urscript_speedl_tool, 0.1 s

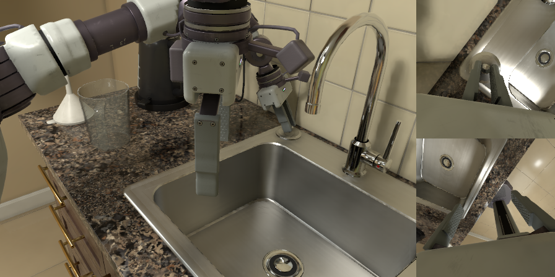R 9 232 363, 0 100 0, -15 0 -99, 104. L 220 469 857, 42 90 -15, -46 7 -88, 19. Camera 1397, 0 50 86, 100 0 0

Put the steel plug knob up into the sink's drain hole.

speedl(in_tool([0.000, 0.000, 0.000, 0.00, 0.00, 0.00]), a=5) # right
rq_move(0) # right
speedl(in_tool([0.000, 0.000, 0.000, 0.00, 0.00, 0.00]), a=5) # left
rq_move(255) # left
